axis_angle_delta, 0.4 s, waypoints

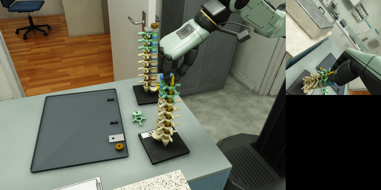R 718 103 323, 3 -19 -98, 100 4 2, 0, tips 20 43 149, 22 69 150, 8 53 83, -13 49 74. Base. Camera 985 610 686, -26 -75 -60, -95 32 0

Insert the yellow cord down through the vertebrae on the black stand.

position: 0.0 0.0 0.0; gripper: 0.7; thumb: 0.0 -0.6 0.0; index: -0.1 0.6 0.0; middle: 0.0 0.0 0.2; ring: 0.0 0.0 0.2
base: 0.0 0.0 0.0
